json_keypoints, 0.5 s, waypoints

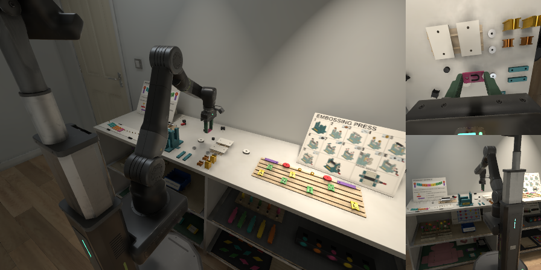R 574 6 130, 0 -1 -100, -100 2 0, 45. Base. Camera -307 -489 654, 75 45 -49, 53 -85 1
{"arm": {"points": [574.7, 7.5, 249.7, 606.7, 5.8, 129.6, 541.8, 7.1, 129.8]}, "base": [0.0, 0.0, 0.000]}

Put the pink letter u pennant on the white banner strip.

{"arm": {"points": [576.6, 209.4, 272.9, 604.3, 208.6, 152.9, 549.4, 209.3, 152.8]}}
